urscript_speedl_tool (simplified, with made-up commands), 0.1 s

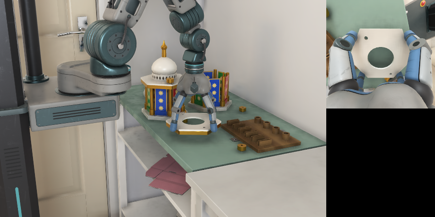R 93 490 1309, 0 100 0, -66 0 75, 156, tips 0 -87 158, 88 0 158, 0 88 158, -88 0 158. Base. Camera 1304, 0 33 95, 100 1 0

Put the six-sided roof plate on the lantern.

speedl(in_tool([-0.025, 0.012, -0.208, 0.01, -0.02, -0.08]), a=5)
rq_move(31)
set_thumb([0.000, 0.000, 0.000])
set_index([0.000, 0.000, 0.000])
set_middle([0.000, 0.000, 0.000])
set_ring([0.000, 0.000, 0.000])
set_base([0.000, 0.000, 0.00])
